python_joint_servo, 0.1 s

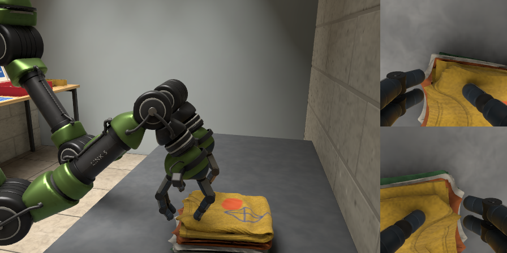R joints -17 30 101 -9 -94 -164, 624 -63 911, -4 5 -100, -100 2 4, 40, tips 0 -28 145, 12 29 146, -12 28 147. L joints -16 30 101 -8 -94 -165, 628 75 910, -4 -5 -100, 100 2 -4, 40, tips 0 29 145, 12 -28 147, -12 -28 146. Torso joints 509. Base. Camera 705 -676 1268, -11 96 -26, 99 12 1
right.servo_j([-0.298, 0.515, 1.768, -0.153, -1.639, -2.868])
right.gripper.move(0.040)
right.move_thumb(0.000, -0.028, 0.145)
right.move_index(0.012, 0.029, 0.146)
right.move_middle(-0.012, 0.028, 0.147)
left.servo_j([-0.274, 0.516, 1.764, -0.142, -1.634, -2.879])
left.gripper.move(0.040)
left.move_thumb(0.000, 0.029, 0.145)
left.move_index(0.012, -0.028, 0.147)
left.move_middle(-0.012, -0.028, 0.146)
torso.move(0.509)
base.move(0.000, 0.000, 0.000)

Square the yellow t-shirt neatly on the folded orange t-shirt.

right.servo_j([-0.297, 0.501, 1.748, -0.150, -1.613, -2.864])
right.gripper.move(0.034)
right.move_thumb(0.000, -0.023, 0.144)
right.move_index(0.012, 0.026, 0.145)
right.move_middle(-0.012, 0.025, 0.146)
left.servo_j([-0.272, 0.500, 1.744, -0.136, -1.606, -2.879])
left.gripper.move(0.032)
left.move_thumb(0.000, 0.023, 0.144)
left.move_index(0.012, -0.024, 0.146)
left.move_middle(-0.012, -0.024, 0.145)
